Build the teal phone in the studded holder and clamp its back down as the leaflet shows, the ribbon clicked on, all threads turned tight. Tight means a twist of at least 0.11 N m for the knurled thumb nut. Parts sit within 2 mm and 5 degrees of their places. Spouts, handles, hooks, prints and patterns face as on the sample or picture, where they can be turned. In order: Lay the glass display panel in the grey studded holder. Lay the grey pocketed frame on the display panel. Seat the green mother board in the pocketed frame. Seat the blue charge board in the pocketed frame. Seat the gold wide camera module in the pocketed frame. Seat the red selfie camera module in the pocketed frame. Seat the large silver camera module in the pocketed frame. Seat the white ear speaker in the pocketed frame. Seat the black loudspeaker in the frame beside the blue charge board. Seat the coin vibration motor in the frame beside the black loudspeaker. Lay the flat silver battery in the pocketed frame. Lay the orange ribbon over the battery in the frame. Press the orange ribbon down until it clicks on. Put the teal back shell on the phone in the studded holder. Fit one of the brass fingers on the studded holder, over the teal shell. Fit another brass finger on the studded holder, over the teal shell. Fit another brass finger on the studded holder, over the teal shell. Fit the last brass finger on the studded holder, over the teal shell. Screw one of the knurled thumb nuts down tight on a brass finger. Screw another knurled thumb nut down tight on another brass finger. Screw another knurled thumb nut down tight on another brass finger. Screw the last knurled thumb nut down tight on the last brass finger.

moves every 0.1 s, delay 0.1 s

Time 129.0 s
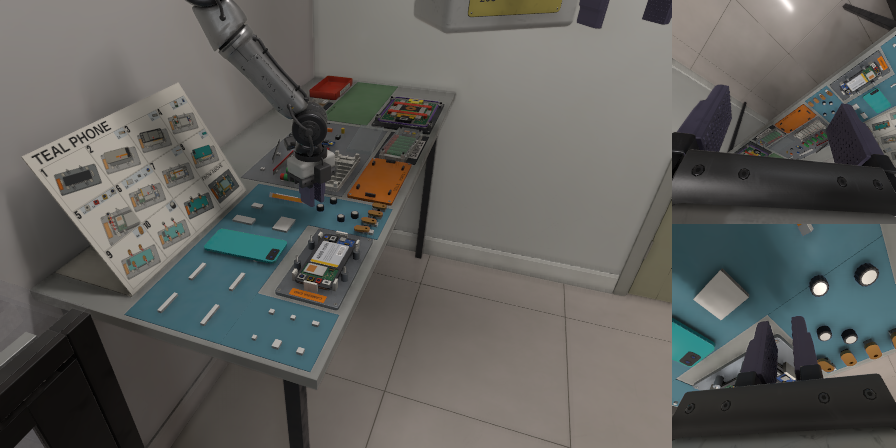C534 R485639484500600500560500580018e441524480 L597532419500600500403500474094e672499448

R491515539500469500500
R495519524500480500500
R498516510500491500500
R499510502
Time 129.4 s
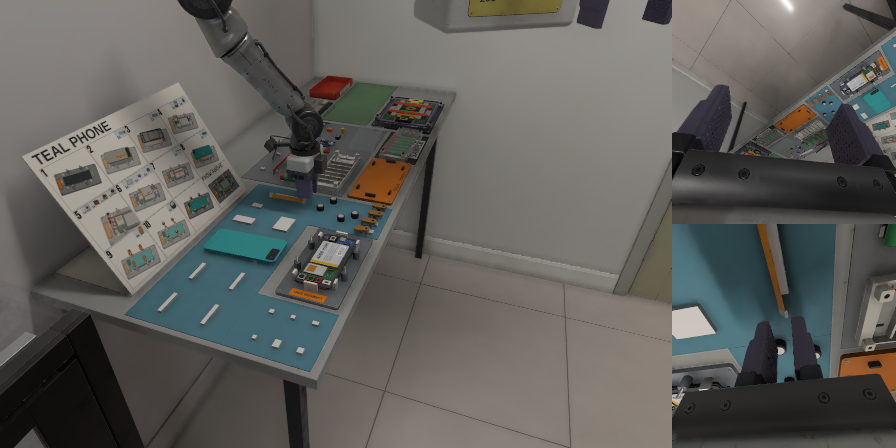C534 R482646495500600500531500595018e441530480 L597532419500600500403500474094e672499448

hold
R500501499
hold
hold
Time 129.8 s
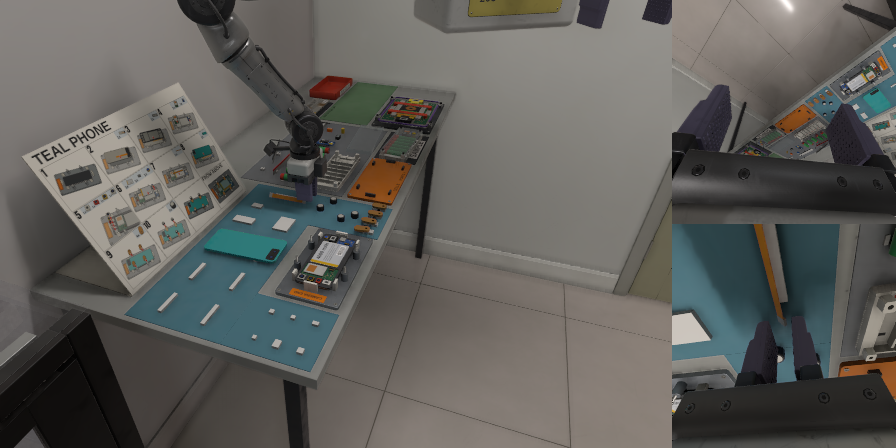C534 R482647495500600500532500595018e442531480 L597532419500600500403500474094e672499448

hold
R500502500
R501505500
R501508500
R500508500
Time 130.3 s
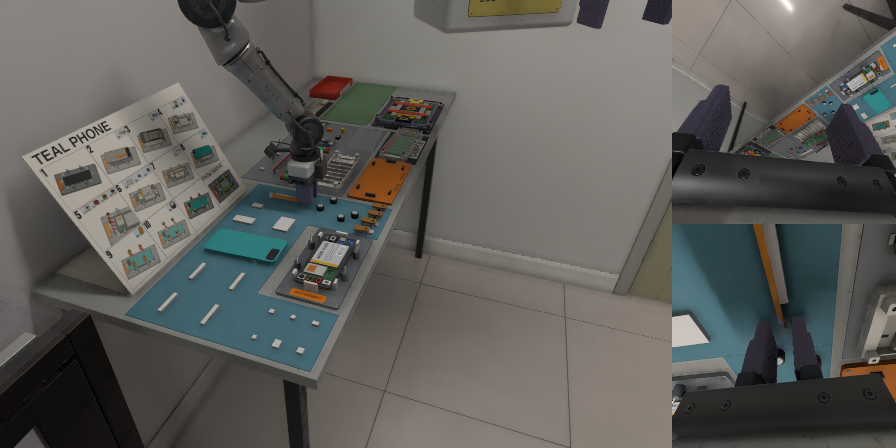C534 R482649495500600500532500595018e442533479 L597532419500600500403500474094e672499448

R500507500
R500506500
R500504500
hold
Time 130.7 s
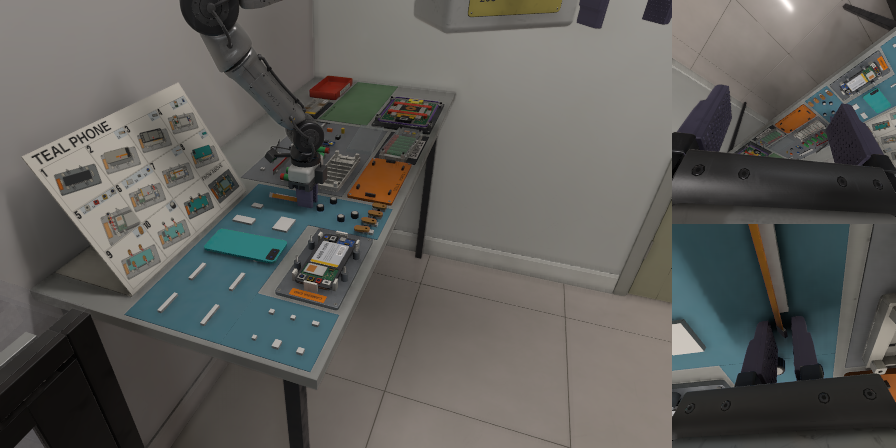C534 R482651495500600500532500595018e443535479 L597532419500600500403500474094e672499448

hold
R500500500500500500497
hold
hold
R500500500500500500497
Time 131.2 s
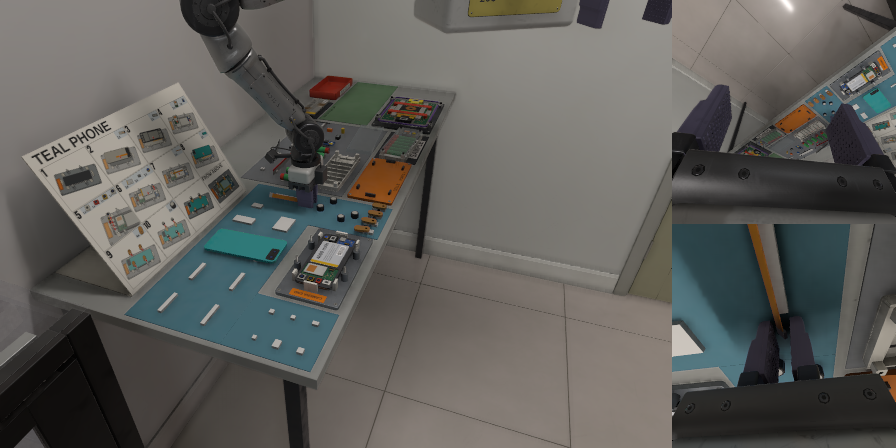C534 R482651495500600500532500595015e443535479 L597532419500600500403500474094e672499448

hold
R500500500500500500497
hold
R500500500500500500497
